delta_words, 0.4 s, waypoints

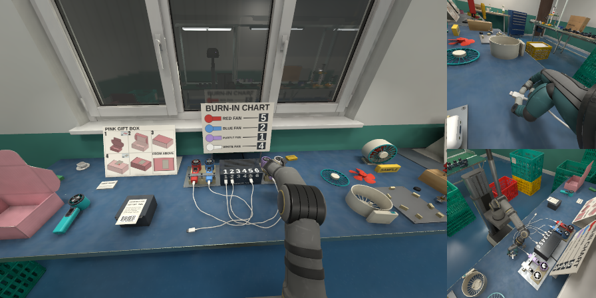R 371 565 523, 40 82 41, 71 0 -70, 2, tips 15 28 90, 15 48 91, 6 36 54. Base. Camera 617, 0 53 85, 100 0 0

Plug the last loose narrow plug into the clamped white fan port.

R left 1 up 6 away 1 ccw 1 close 2t501508497i501492496m500501499
